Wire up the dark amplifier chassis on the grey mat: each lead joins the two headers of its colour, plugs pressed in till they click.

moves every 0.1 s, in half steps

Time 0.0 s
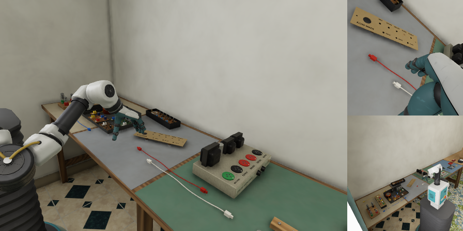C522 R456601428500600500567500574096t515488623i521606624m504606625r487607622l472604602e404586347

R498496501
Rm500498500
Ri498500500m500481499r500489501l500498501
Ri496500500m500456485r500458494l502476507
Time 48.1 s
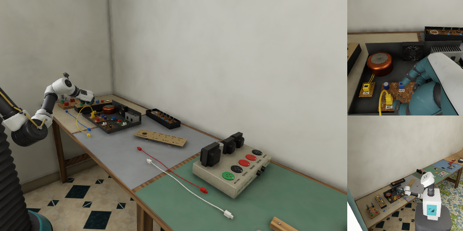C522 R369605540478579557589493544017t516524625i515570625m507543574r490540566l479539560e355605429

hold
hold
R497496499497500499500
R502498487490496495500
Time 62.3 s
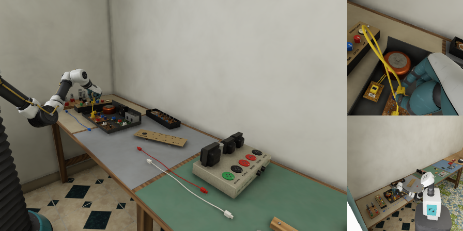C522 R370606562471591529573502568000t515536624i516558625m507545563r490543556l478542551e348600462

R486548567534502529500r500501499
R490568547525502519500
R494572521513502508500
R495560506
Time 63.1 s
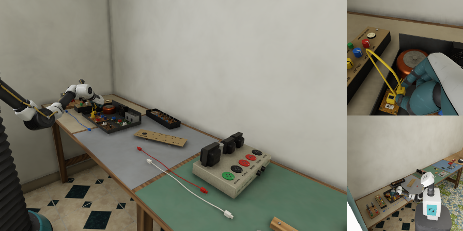C522 R368622571460582542573501568001t515536624i516558625m507545563r490543556l478542551e345603459

Ri501493498m500500502
Rr500500501
hold
hold
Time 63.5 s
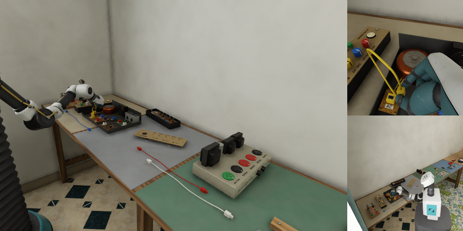C522 R368622571460582542573501568001t515536624i516558625m507545565r490542557l478541552e345603459

R491500505504500501500
R483506512508500499500
R476514518510500499500
R476518518510500499500
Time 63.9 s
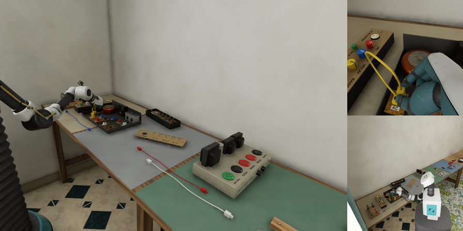C522 R365624574460580546573498568001t515535624i516558625m507545565r490542557l478541552e343604460

R485516513508500499500
R493514504
R497508499
R497506499
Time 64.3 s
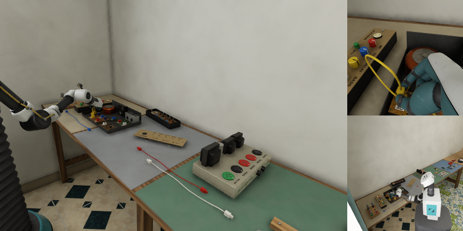C522 R364627575460578548573496568001t515535624i516558625m507545565r490542557l478541552e340604460

R497504499
R497504499
R497504499499500498500
R497506499496498495500t501507499i501493498
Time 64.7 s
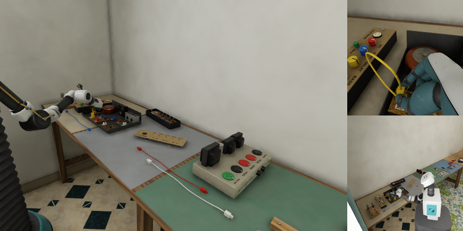C522 R364628576461579548573495568001t515536624i516558625m507545565r490542557l478541552e340605460

R496506499495496491500t500508498i501491497
R494506500495496491500t500510498i501490497m500500499r500500499
R496506499497498497500t500511497i502488496m500500498l500501499
R499506498499502503500t500512496i502487495
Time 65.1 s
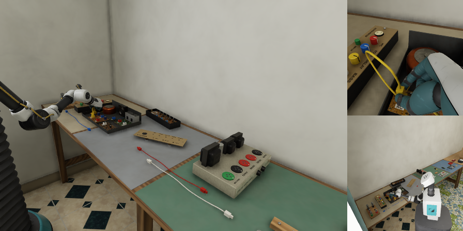C522 R364628576463581546572493570000t516536624i516558626m507545564r490542557l478541552e339604461

Rt500514495i502485495r499501499
R499506496501502502500
hold
hold
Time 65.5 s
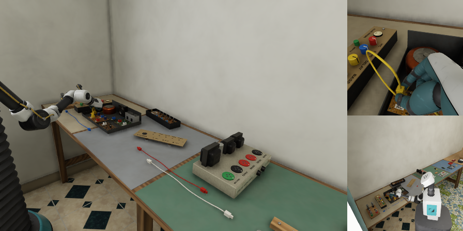C522 R364628576462580547573494569000t516537624i516558626m507545563r490543556l478542551e339605460

hold
R497506497500500500500t502524490i505476489m500500501r500500501
R497506497503500501500t504536481i508464479
Rt504538479i508462477
R499506496503500501500t504538479m500500499r500500499
